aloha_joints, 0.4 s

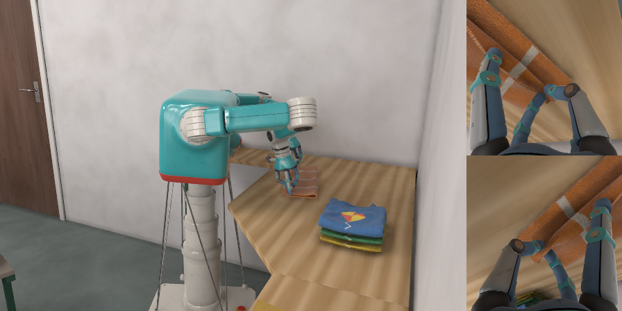R joints 100 29 -97 119 74 -73 117, 361 -45 34, 25 -4 -97, 97 -5 26, 2, tips 0 -9 122, 85 0 118, 0 7 120, -76 0 122. L joints 61 69 -66 130 -115 79 -117, 404 254 36, 25 -3 -97, -94 21 -25, 2, tips 0 9 122, 77 0 122, 0 -7 120, -83 0 119. Torso joints 363. Base. Camera 240 -1456 564, -7 96 -28, 100 7 0
[1.073, 1.210, -1.154, 2.271, -2.007, 1.372, -2.036, 0.02, 0.000, 0.009, 0.122, 0.077, 0.000, 0.122, 0.000, -0.007, 0.120, -0.083, 0.000, 0.119, 1.740, 0.503, -1.691, 2.072, 1.285, -1.280, 2.046, 0.02, 0.000, -0.009, 0.122, 0.085, 0.000, 0.118, 0.000, 0.007, 0.120, -0.076, 0.000, 0.122, 0.363, 0.000, 0.000, 0.000]

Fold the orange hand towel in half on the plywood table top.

[1.076, 1.219, -1.154, 2.290, -1.993, 1.381, -2.042, 0.21, 0.000, 0.021, 0.124, 0.095, 0.000, 0.110, 0.000, -0.023, 0.124, -0.096, 0.000, 0.109, 1.745, 0.495, -1.687, 2.080, 1.297, -1.287, 2.039, 0.22, 0.000, -0.023, 0.123, 0.096, 0.000, 0.108, 0.000, 0.023, 0.124, -0.095, 0.000, 0.110, 0.363, 0.000, 0.000, 0.000]
